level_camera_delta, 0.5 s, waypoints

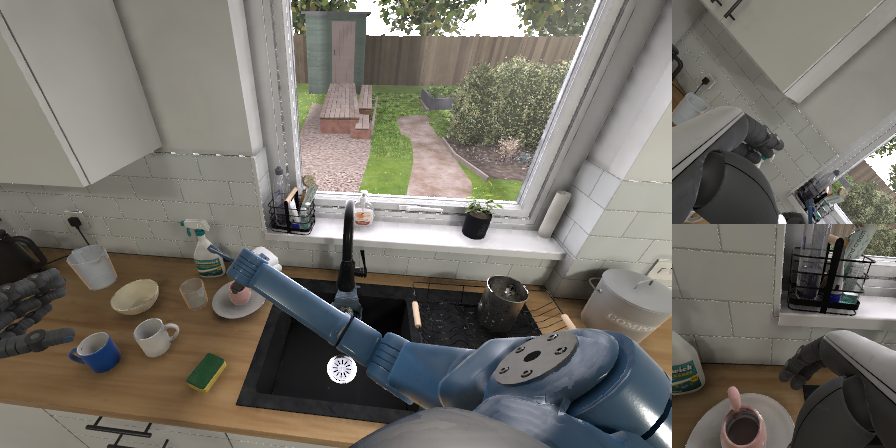R -302 711 730, -45 87 21, 41 -1 91, 105, tips 21 3 176, 33 129 178, 9 130 178, -14 57 94, -30 56 84. L -480 390 330, 72 9 69, 69 4 -72, 136, tips 21 15 175, 30 -148 177, 6 -149 178, -18 -150 173, -40 -147 146. Camera 1044, 0 56 83, 100 0 0

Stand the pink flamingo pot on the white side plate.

R555467477499499500501t500500500i500500500m500499500l500500500 L501500501500500500500
